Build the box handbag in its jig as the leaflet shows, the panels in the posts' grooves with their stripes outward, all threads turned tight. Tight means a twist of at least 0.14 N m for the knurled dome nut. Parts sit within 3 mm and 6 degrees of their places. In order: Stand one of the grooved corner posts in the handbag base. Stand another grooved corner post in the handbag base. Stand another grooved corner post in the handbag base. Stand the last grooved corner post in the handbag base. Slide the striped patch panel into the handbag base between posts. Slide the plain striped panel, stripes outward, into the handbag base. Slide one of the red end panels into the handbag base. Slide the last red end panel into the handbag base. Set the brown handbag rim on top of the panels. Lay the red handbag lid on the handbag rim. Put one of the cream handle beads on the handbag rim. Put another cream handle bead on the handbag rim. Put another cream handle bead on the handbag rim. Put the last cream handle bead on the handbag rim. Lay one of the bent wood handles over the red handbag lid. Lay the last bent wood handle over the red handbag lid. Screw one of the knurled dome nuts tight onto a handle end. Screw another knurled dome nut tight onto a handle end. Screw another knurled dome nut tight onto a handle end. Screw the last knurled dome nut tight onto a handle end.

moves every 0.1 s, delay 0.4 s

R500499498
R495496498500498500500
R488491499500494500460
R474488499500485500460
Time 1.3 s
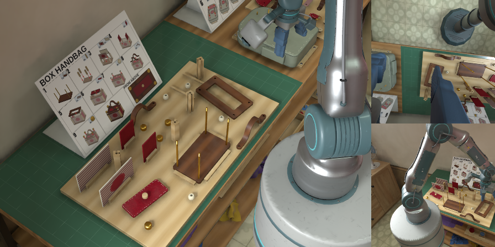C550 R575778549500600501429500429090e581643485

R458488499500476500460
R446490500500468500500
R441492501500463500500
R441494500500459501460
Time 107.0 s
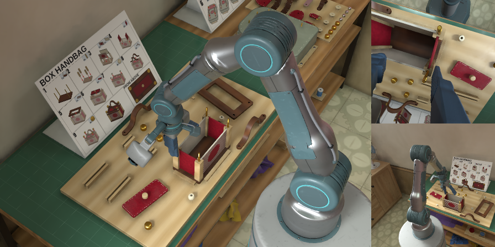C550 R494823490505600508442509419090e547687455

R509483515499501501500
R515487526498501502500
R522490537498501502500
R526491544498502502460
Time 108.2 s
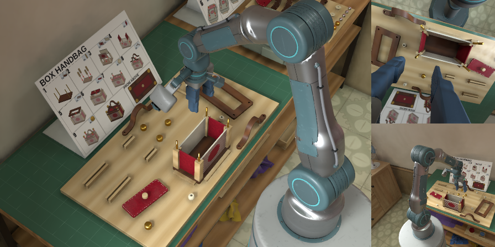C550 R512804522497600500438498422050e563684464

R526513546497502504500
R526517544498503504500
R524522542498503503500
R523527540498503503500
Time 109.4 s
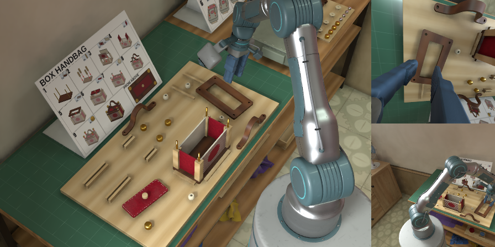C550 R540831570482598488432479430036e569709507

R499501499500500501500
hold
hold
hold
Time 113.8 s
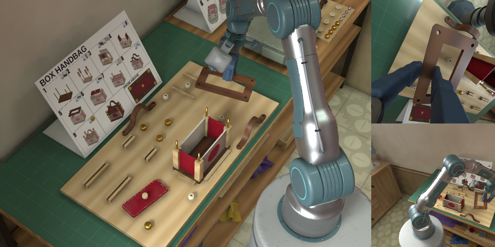C550 R537817561493598481479480404025e565700496

R478486447499463498500
R477489447499466499500
R478493449500469499500
R480496452500474499500
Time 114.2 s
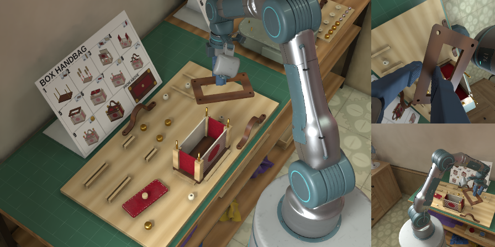C550 R529806542506598481532480407025e561691481

R484499462499482500500
R490502474499489500500
R495506488
R499509495
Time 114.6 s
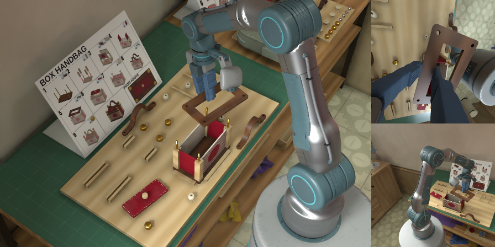C550 R519803522516598486570479432025e558686468

R501509499500500501500
R501506500
R501503500
R501502500
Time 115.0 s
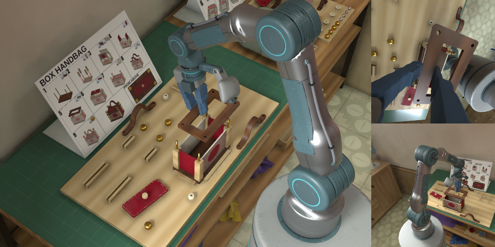C550 R515805513519598488579478442025e556686465

hold
hold
hold
hold
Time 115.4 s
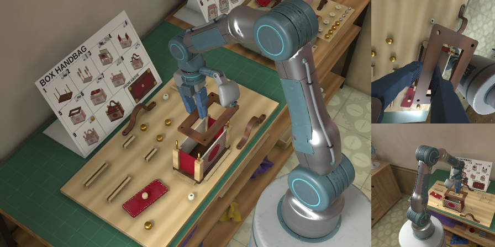C550 R515807513518598488579479442025e556686466

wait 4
R501499500
hold
hold
hold
R498500495
R495502491
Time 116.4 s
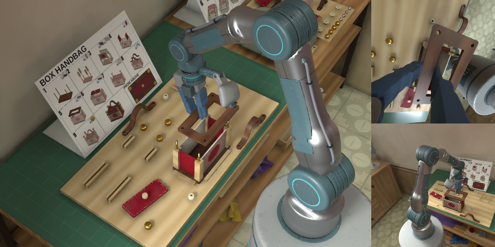C550 R515808513518598488579479442025e556686466

R493503488
R493504488
R494506490499499500500
R495508492
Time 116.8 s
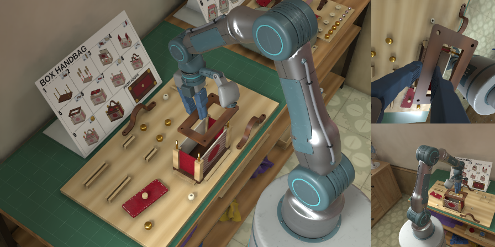C550 R514808512518598489579479442025e555686466

R497508495
R499506497
R500505498
R501504499
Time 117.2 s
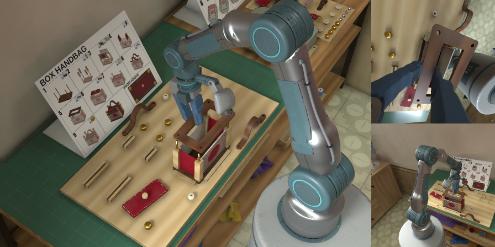C550 R512811508518598488579478443025e553687466

hold
R501500500
hold
hold
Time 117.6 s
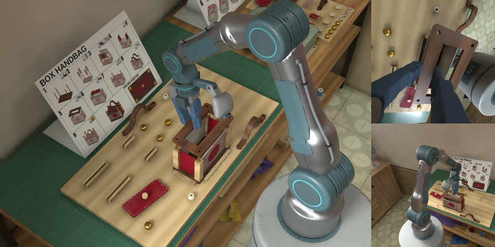C550 R511814507518598488579478443025e552688466

hold
R501501499
R500503499
R500504499
R501504499
R501503499
R501502498
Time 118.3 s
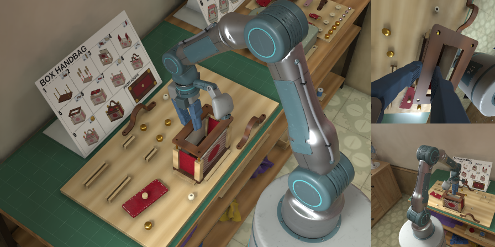C550 R511815507518598488579478443025e551688467

R501500499
hold
R502499500
R501499501
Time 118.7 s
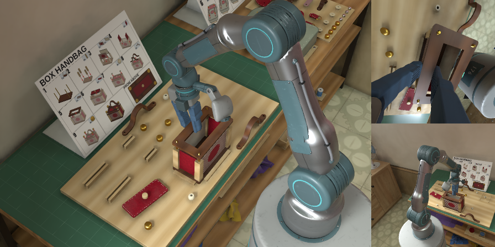C550 R511817507518598488579478443025e550689468

hold
R500499500
hold
R500500499
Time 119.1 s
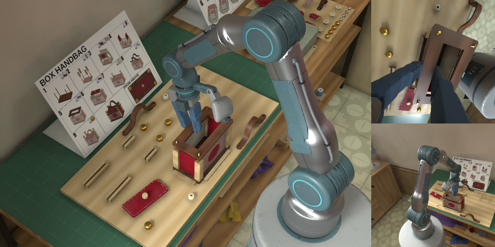C550 R511817507518598488579478443025e550689468

R500502499
R501505499
R502508499
R502510499
R501510499
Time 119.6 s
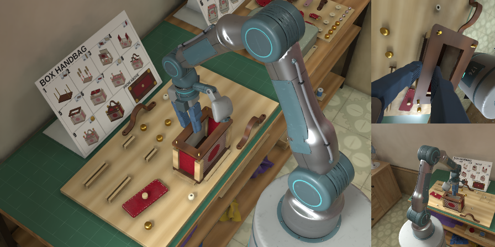C550 R511818507518598488579478443025e550689468

R500507500
R500503500
hold
hold
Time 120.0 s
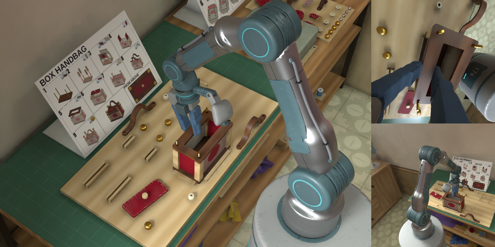C550 R511822507518598488579478443025e548691470

R501501499500500500510
hold
hold
hold
hold
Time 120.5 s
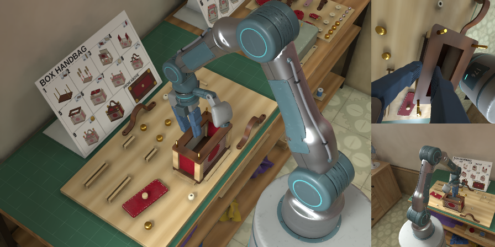C550 R511823507518598488579478443025e548691470

hold
R502493499
R503488498
R502483497501503500500
R498480496501507500500
R492476490501512501500
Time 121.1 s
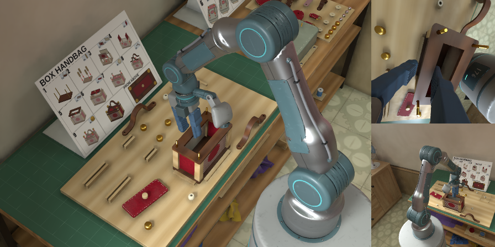C550 R511823507518598488579478443035e548691470

R485473482501518502500
R476475471502525502500
R468480464503531503500
R463489459504535503500
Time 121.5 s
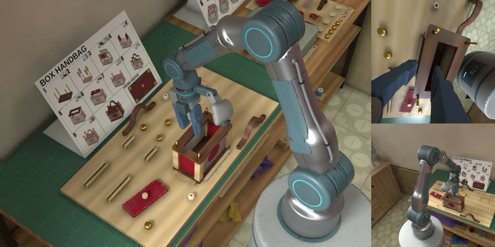C550 R511816506517598488576479438035e551688466

R462496458504538503500
R462503457504541502500
R463509458504542502500
R464516459505542501500
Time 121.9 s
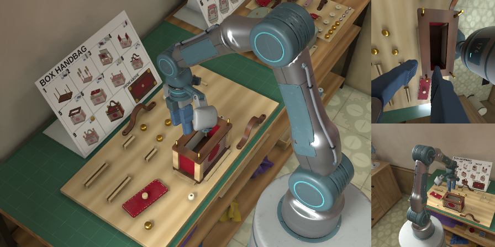C550 R500808494509599487549484414035e554684457

R466523461505541500500
R469530464504539500500
R474537469504536500500
R481541477503531500500
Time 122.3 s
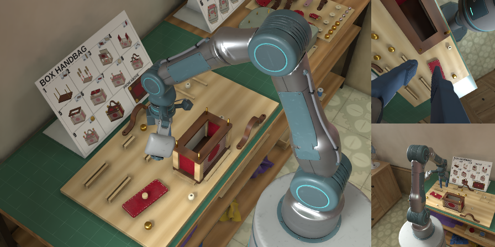C550 R484810478501600491495491401035e549685451

R487542485503526500500
R493534492502518500500
R498524497501511500500
R501512499
